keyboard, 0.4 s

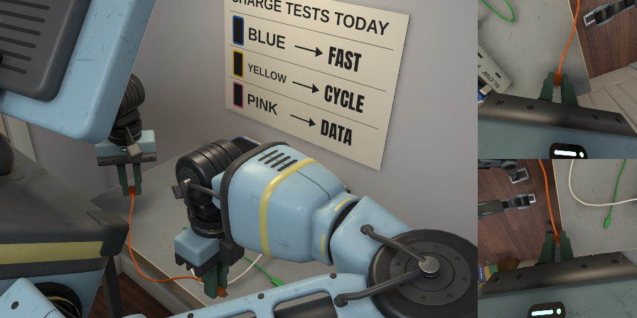R -34 540 510, 0 100 0, 64 -1 77, 11. L -219 556 790, -1 100 0, -98 -1 -18, 15. Base. Camera 1476, 0 52 85, 100 0 0

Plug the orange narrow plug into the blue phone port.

R> d4 r14 w6 q6 x11 L> d28 r2 s6 e13 x15
